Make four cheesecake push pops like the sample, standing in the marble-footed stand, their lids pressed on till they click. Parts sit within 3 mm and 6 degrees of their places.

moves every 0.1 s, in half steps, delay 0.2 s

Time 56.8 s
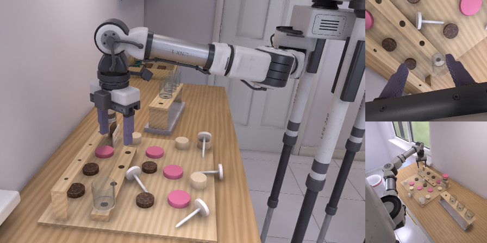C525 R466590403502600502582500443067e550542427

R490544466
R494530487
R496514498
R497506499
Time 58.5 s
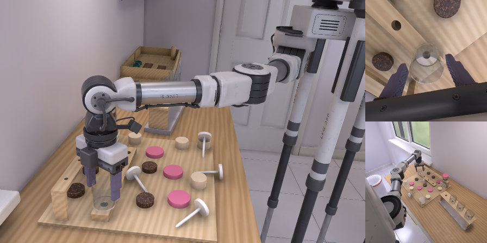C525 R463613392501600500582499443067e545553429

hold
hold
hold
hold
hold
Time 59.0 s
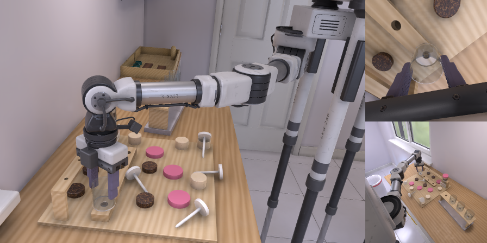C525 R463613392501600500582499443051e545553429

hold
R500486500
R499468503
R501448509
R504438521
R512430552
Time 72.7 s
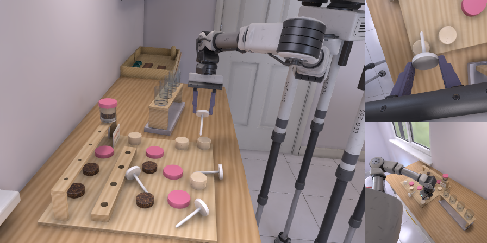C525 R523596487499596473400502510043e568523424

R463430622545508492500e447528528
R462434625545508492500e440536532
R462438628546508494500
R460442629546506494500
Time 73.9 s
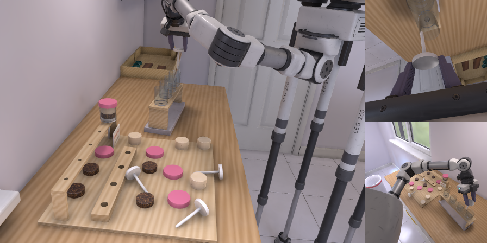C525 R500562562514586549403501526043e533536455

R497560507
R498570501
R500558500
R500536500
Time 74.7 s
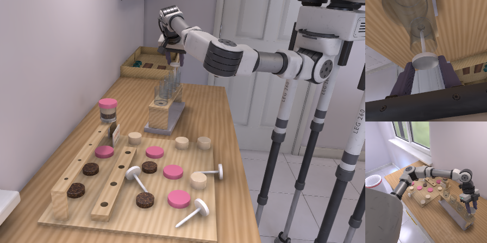C525 R499580567513586550403500526043e531544458

R500502500
R500506500
R501510502
R500512500
R500512500502500499500
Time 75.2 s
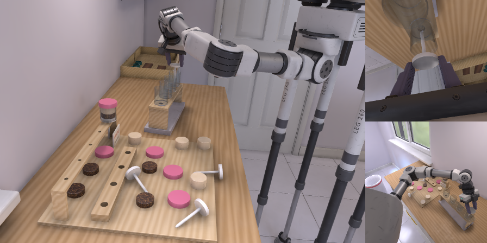C525 R499580567513586550403500526043e531544457

R500512500
R500512500
R500512500
R500512500
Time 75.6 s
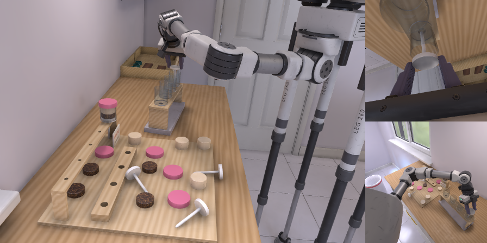C525 R499583567514585551403500526043e531546457

R500512500
R500510500
hold
hold
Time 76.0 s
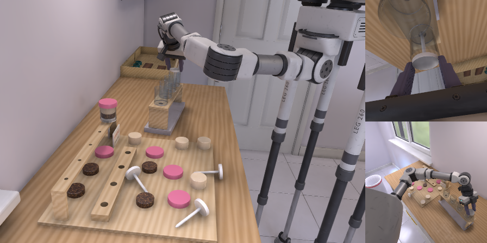C525 R499585567514585550403500526043e531547457

R500500500500500500514
hold
hold
hold
hold
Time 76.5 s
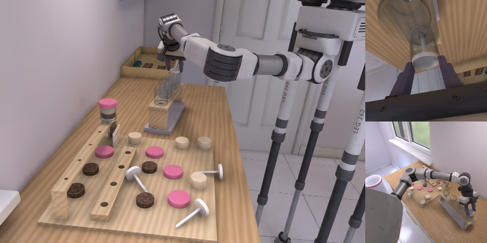C525 R499586567514585551403500526057e531547457

hold
hold
hold
hold
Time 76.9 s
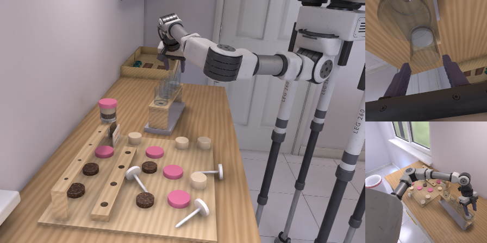C525 R499586567514585551403500526057e531547457

R502488499
R503476493
R509466473498502504500e514488477
R517462446498504508504e526486456
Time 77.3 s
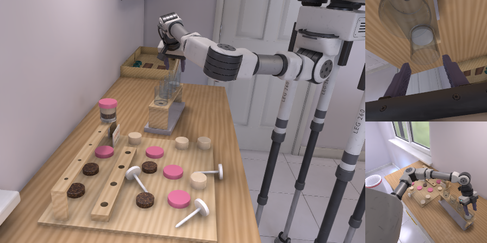C525 R499584567514585550403500526057e531547457

R527468413497510517500e547488426
R535480389495516525500e565492410
R538494375492522532500e580502402
R540504371490524535500e595510400
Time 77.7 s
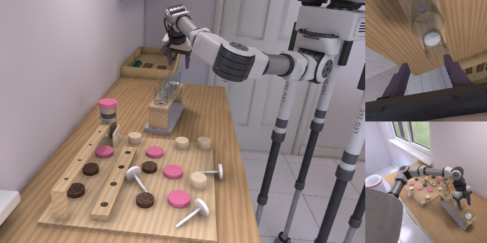C525 R503577553508587549405492531061e537544448

R539510369486526538500e603516406
R537516370485528539500
R537520370483530540500
R537522370480532542500
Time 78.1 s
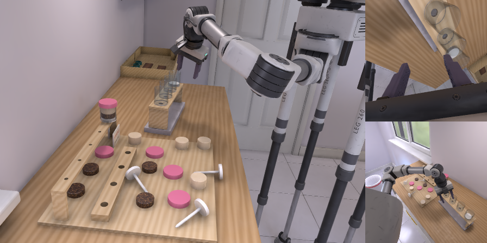C525 R511578526492590542417470548061e556546427

R538524372477532541500
R537526373476532540500
R537530373473532539500
R537532373472530537500
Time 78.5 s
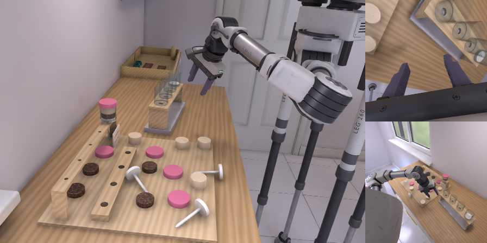C525 R519582499472590533442457569061e584553412

R536534376471528536500
R535538379471526533500
R535542379471524529500
R536546380471522526500
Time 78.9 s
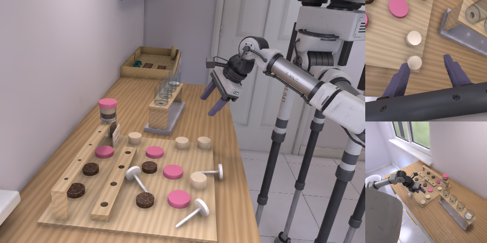C525 R526589472453585524472460587061e620568409

R535552386475520524500
R534558394479516519500
R527562418484510513500
R519560442490504507500
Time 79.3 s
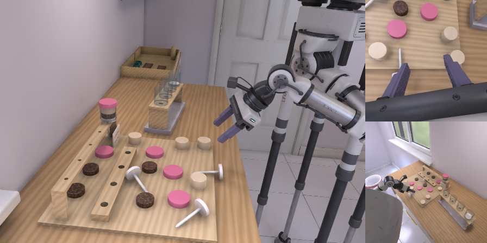C525 R533599448440578517492473596061e650583422

R511546469497502502500
R505530485
R502516496
hold
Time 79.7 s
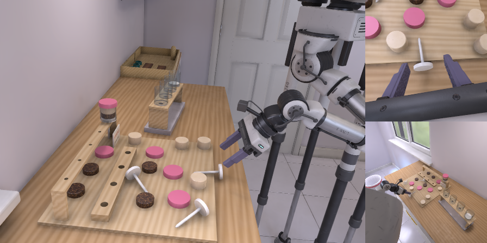C525 R537610437437576515497478598061e660592433

hold
hold
R498528501
R498554501498502501500
R497556499e504530524
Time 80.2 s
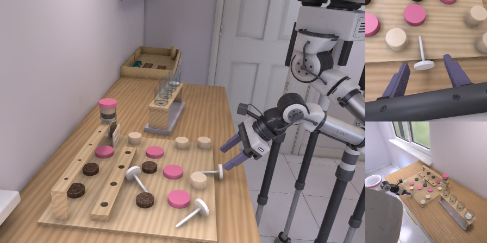C525 R537611437437576515497478598061e661592433

R500542500e503522519
R500524500e502512511
hold
hold
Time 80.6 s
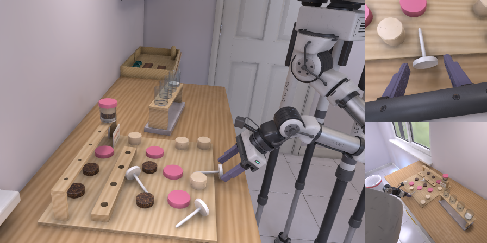C525 R536622437437576515498479598061e661598438

R500500500499500498476
hold
hold
hold
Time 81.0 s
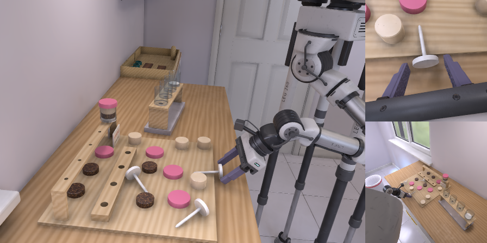C525 R536623437437576515498479598061e661598438

hold
hold
hold
hold
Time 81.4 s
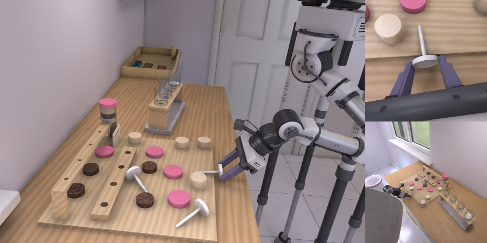C525 R536623437437576514498480598043e661598438

R500486500
R499468506502498499500
R491442523504498495500
R482422545507498488500
R471414569510496479500
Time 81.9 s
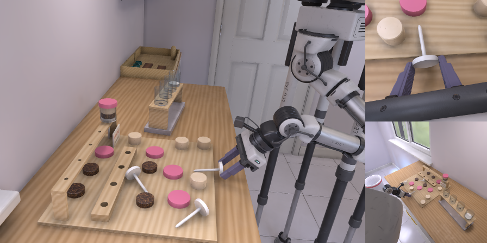C525 R536620437437577514497479598043e661596436

R465416590515494471500
R461422602519492464500
R460426607520490458500
R459430608520488454500
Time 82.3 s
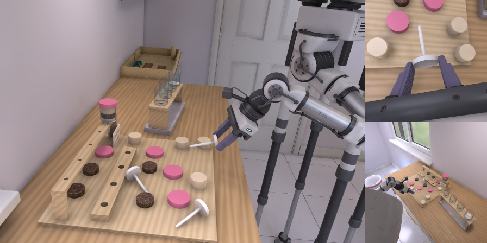C525 R531601453451585520489472595043e637578415

R458434611519488452500
R459436616519486449500
R460436617518486447500
R460438617515486447500e334434546
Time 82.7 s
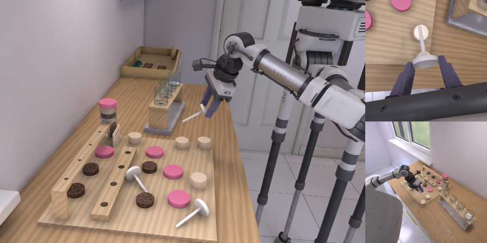C525 R522586476481594529470466589043e598556409

R460440617514486448500e348452559
R458444618512486449500
R455446618510488450500
R455452621509488451500
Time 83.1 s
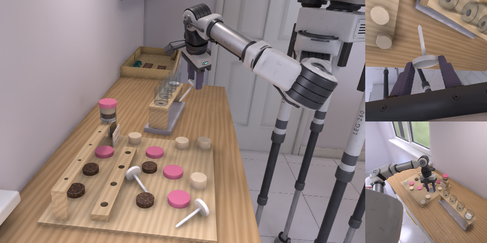C525 R515575498511592537451473583043e572546417

R453454622506490455500
R452462620505492461500
R454472616504492466500
R459490601504494476500
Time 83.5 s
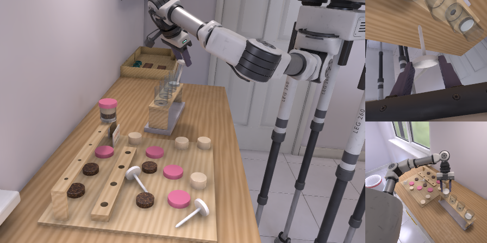C525 R505564523540581544437489577043e546538437

R466510580501498487500
R477532549501498494500
R488550522
R496566505
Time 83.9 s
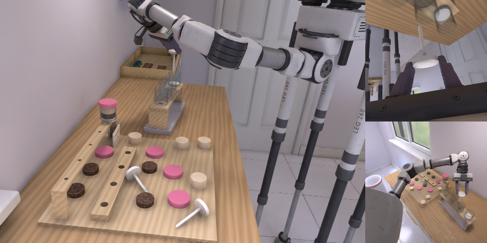C525 R497562545553571546433501575043e531538458

R498574501e499544491
R500560500
R499538498
R501516497
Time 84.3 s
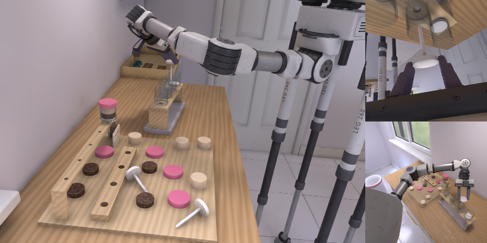C525 R495574548553571547433501574043e530545459

hold
R500502500
hold
hold
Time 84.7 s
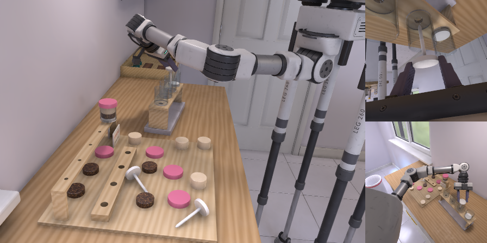C525 R496579548553571547433501574043e530548458

R500504500
R500508500
R500512500
R500512500501500502500
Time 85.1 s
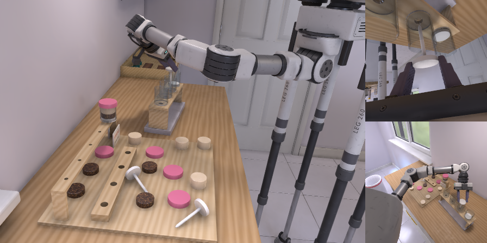C525 R495580548553571547433501574043e530548458

R500512500
R500512500
R500512500
R500512500
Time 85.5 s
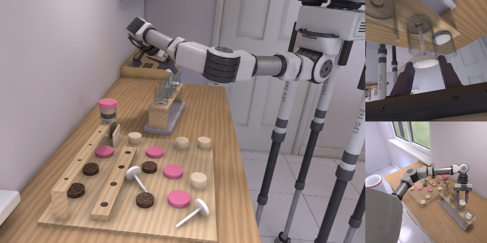C525 R495582548552571547433500574043e530549458

R499512498
R499510498
R500506500
hold
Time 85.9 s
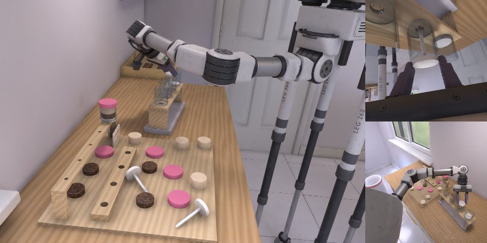C525 R496585548552571547433500574043e530551458

hold
hold
R500500500500500500514
hold
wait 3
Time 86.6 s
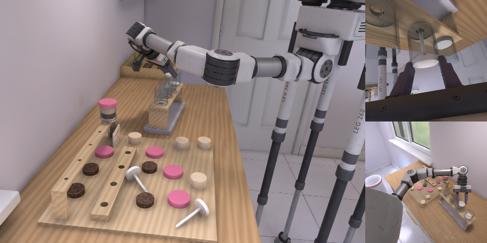C525 R496586548552571547433500574043e530551458

hold
hold
hold
hold
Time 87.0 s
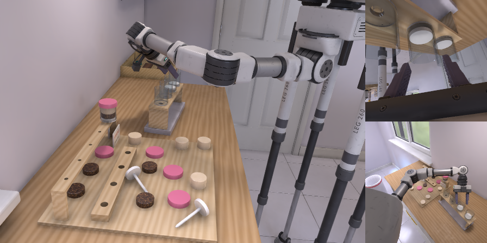C525 R496586548552571547433500574057e530551458

hold
R499488498
R500476493
R506466470498500504500
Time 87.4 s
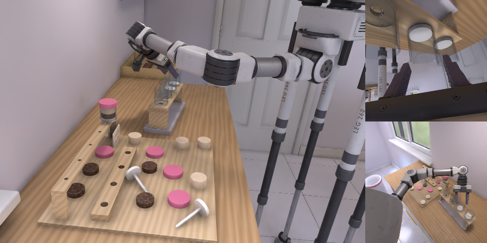C525 R496586548552571547433500574057e530551458

R512464442494500506497
R519472409489500512500
R523482385483502518500
R524494369479502523500
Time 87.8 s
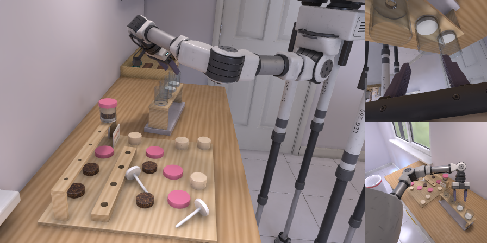C525 R496579541550573546433500574057e533547453

R524504365475502528500
R523510363473502532500e586468422
R523514363471502533500e590472429
R523518363470500534500e599474433
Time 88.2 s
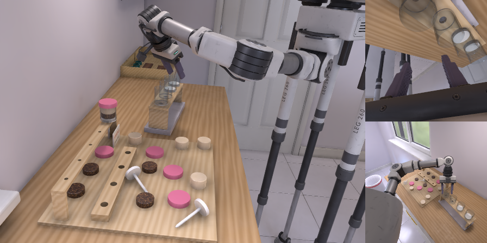C525 R501578515537586535433498574054e547539436

R522520361468500535500e605472441
R520522363466502536500e608484446
R520522363466502536500e612490453
R518524364466502536500
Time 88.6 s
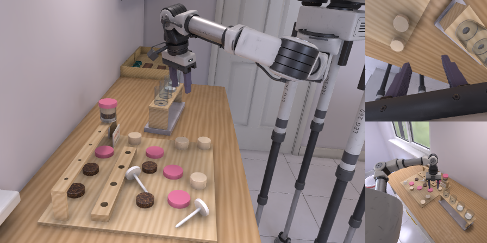C525 R506581486513598515434497575054e568533421

R520524363466502536500
R521526364466502536500
R520528367468500535500
R520530367470500534500
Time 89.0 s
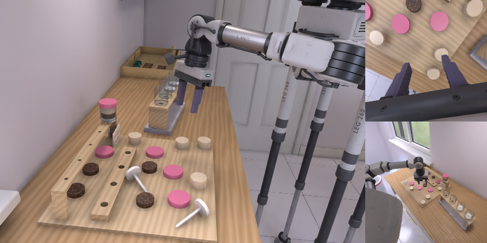C525 R510586457486599491436498577054e593532412

R522532369471500533500
R523536370472500530500
R522540373473500528500
R521546379478500524500
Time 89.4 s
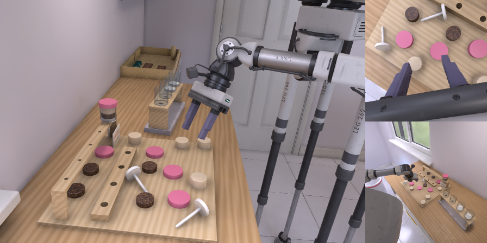C525 R514592428461587471437498578054e619538409

R521552386483500521500
R517558410487500513500
R513558436493500507500
R506546465
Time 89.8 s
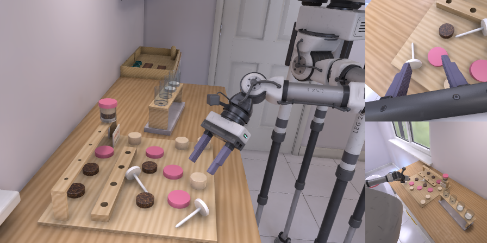C525 R518602403447573458437500578054e639551412

R502532484
R499516496
hold
R500502500
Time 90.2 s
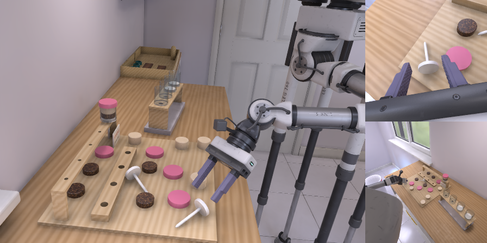C525 R520611394444570455438500578054e643559414

hold
R500504500
R501522502
R501542502500502500500e504522502
R500546500e497524502
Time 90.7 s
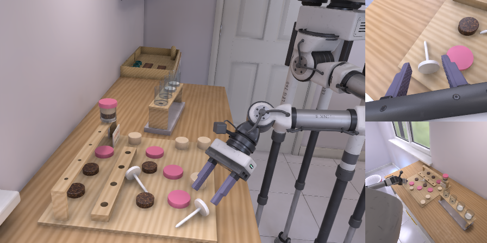C525 R520612394444570455437500578054e643559414

R500536500e501518502
R500520500e501514502
Re503506501
hold
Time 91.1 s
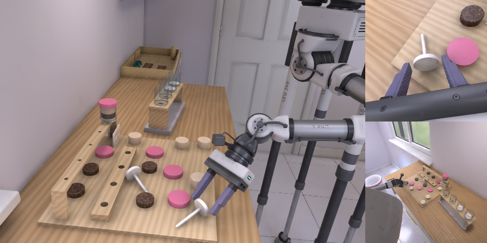C525 R520621394444570456438500579054e642564414

R500498500500500500483
hold
hold
hold
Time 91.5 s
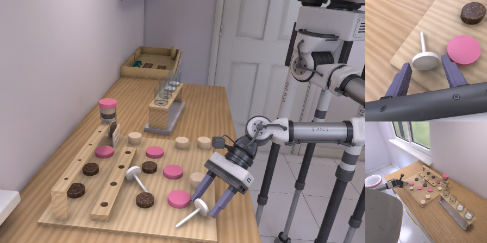C525 R520622394444570456438500579054e643565414

hold
hold
hold
hold
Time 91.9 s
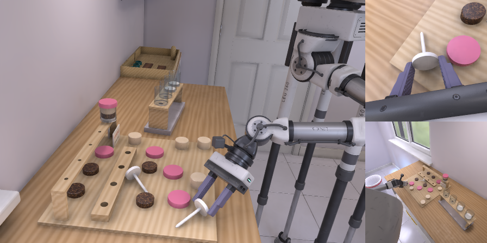C525 R520622394444570456438500579043e643565414

R500486500
R499468506
R493444526505500497500
R487428549508498495500
R481420577514498488500
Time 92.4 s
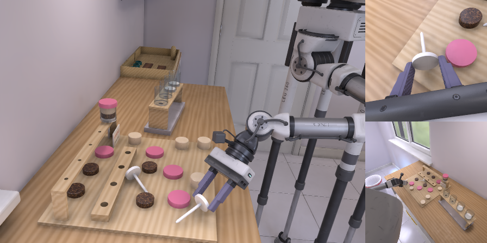C525 R520617395444570456438500579043e643563414

R478422598520498482500e433420482
R475428612523498477500
R474432617526498474500
R472438621527498472500
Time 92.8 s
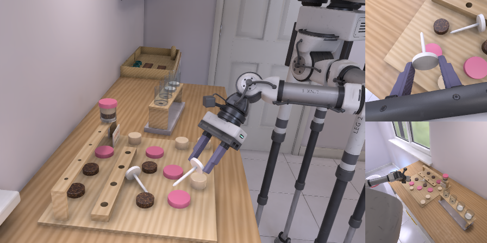C525 R516599415454582465436497577043e630546410

R473440623529496471500
R475442626532496469500
R475444629534496468500
R473446630533494466500
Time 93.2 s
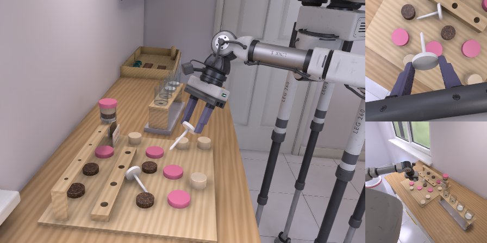C525 R511586441473595483434495575043e607534410

R473448630531494468500
R473450630531496468500
R473450630531496468500
R473454630530496469500
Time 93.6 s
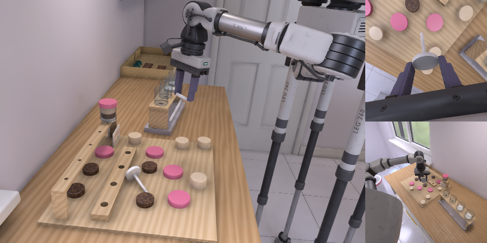C525 R506576465494600502430495571043e588529414

R474456632528496470500
R472460633526496471500e400506563
R471464631524496475500e403512568
R471472631521496477500
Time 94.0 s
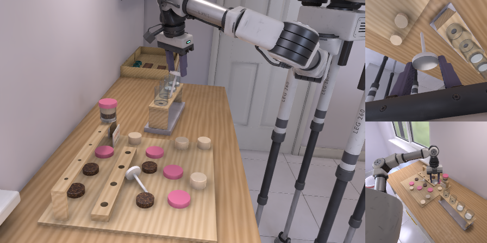C525 R500566492517596523427497568043e565526425

R471480627517498482500
R473496609511498488500
R478514584507498493500
R487534549
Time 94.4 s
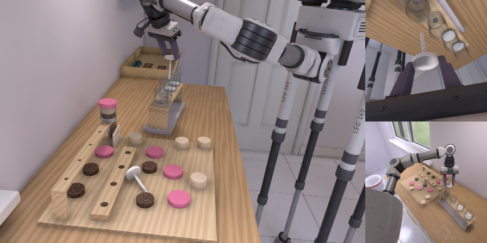C525 R494561520532588535426500567043e546528441

R494550523
R497564507
R498570501
R499558498
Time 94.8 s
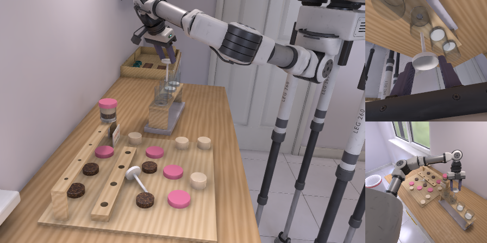C525 R492569529533587537425500566043e539532448

R502536499
R500516500
hold
R500500500
